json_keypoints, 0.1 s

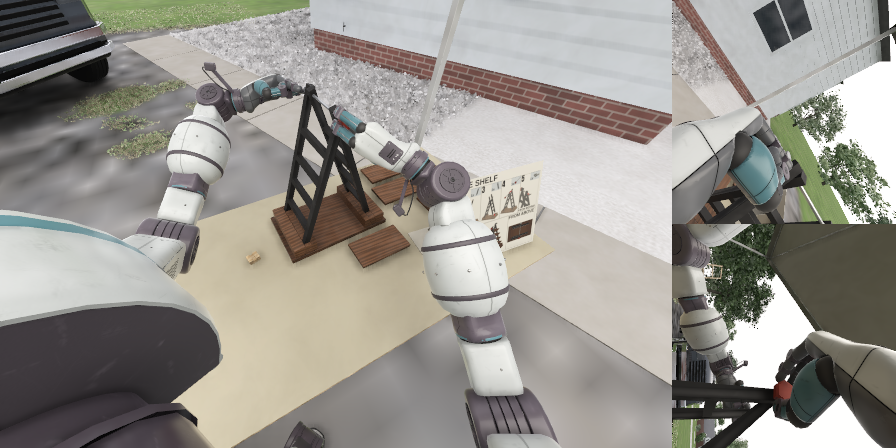R 624 318 1185, 48 88 -3, -65 38 66, 27, tips 21 33 152, 34 79 154, 9 82 154. L 715 543 1181, 7 -99 10, -100 -7 4, 0, tips 30 -54 100, 26 -58 153, 8 -54 93. Base. Head 34 50. Camera 162 43 1473, 53 35 -77, 55 -83 0
{"right": {"points": [566.1, 213.1, 1189.5, 638.8, 309.5, 1169.9, 608.5, 327.3, 1201.0], "thumb": [20.6, 32.8, 152.2], "index": [34.4, 78.5, 154.3], "middle": [8.8, 81.6, 154.1]}, "left": {"points": [706.0, 662.5, 1168.8, 704.8, 542.8, 1181.4, 724.7, 544.1, 1180.7], "thumb": [29.8, -53.8, 100.0], "index": [26.0, -58.4, 153.2], "middle": [8.1, -54.4, 92.8]}, "base": [0.0, 0.0, 0.000], "head": [0.585, 0.874]}

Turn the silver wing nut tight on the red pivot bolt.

{"right": {"points": [565.2, 211.9, 1191.6, 633.2, 311.0, 1177.0, 612.7, 323.1, 1198.1], "thumb": [19.1, 49.7, 147.4], "index": [33.1, 73.0, 152.7], "middle": [8.4, 73.8, 151.3]}, "left": {"points": [705.8, 662.2, 1168.3, 704.6, 542.4, 1180.7, 724.5, 543.8, 1180.0], "thumb": [30.0, -54.3, 99.6], "index": [25.3, -57.8, 153.3], "middle": [8.8, -54.5, 93.5]}}
